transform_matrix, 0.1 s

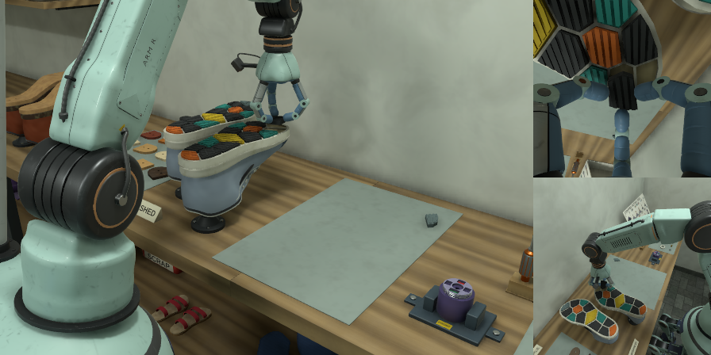R 475 149 187, 0 0 -100, 100 -4 0, 30, tips 0 -25 132, 21 11 132, -18 10 132. Base. Camera -301 -620 542, 63 66 -41, 72 -70 0
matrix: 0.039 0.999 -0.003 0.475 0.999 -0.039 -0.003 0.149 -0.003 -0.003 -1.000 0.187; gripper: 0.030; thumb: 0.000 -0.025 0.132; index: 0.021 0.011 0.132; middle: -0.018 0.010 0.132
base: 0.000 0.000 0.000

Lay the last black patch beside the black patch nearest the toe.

matrix: 0.041 0.999 -0.002 0.474 0.999 -0.041 0.004 0.153 0.004 -0.003 -1.000 0.182; gripper: 0.016; thumb: 0.000 -0.020 0.129; index: 0.014 0.006 0.128; middle: -0.013 0.007 0.129
